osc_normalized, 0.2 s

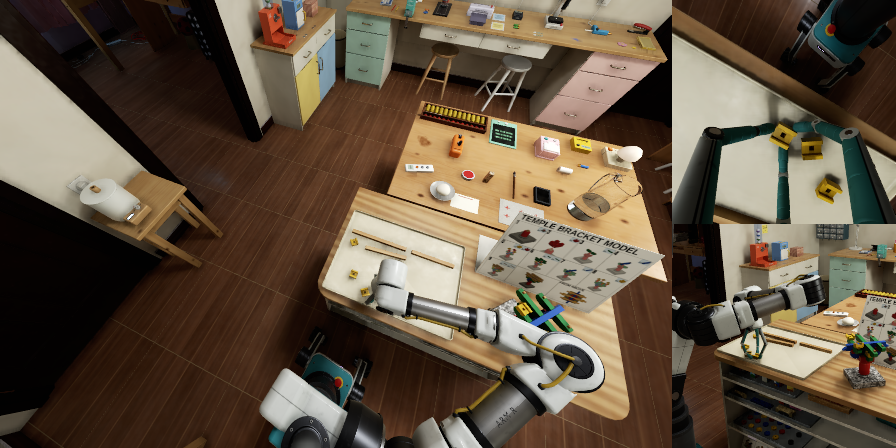R 450 -20 17, 0 -1 -100, -13 99 -1, 31, tips 0 -22 198, 20 11 199, -19 10 199. Base. Camera 220 27 933, 41 24 -88, 50 -87 0

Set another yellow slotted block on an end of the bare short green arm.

[-0.003, -0.003, 0.018, 0.000, 0.000, 0.000, 0.81, 0.000, 0.000, 0.000, 0.000, 0.000, 0.000, 0.000, 0.000, 0.000, 0.000, 0.000, 0.000]
